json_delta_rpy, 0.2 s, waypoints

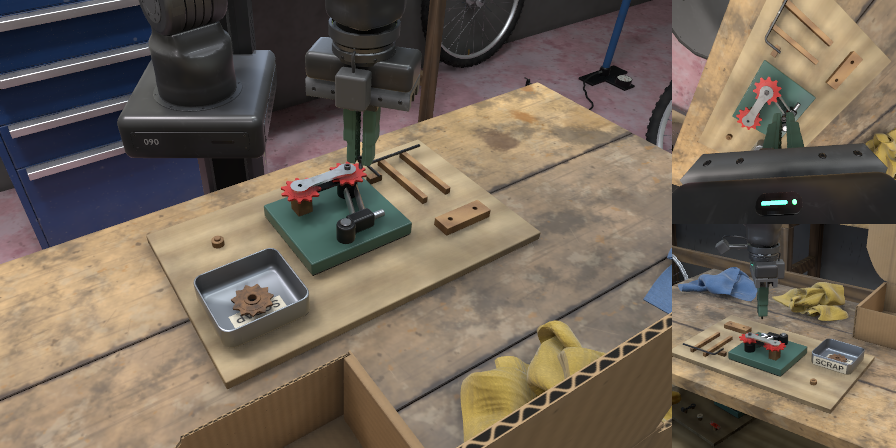R 506 293 121, 0 0 -100, 31 95 0, 7. Camera 1066 269 491, -76 -1 -65, -1 100 0

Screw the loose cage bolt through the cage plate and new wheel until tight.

{"arm": {"position": {"x": -1.3, "y": -28.8, "z": 0.1}, "rotation": {"roll": 0.0, "pitch": 0.1, "yaw": 24.0}, "grip": 0.00}}
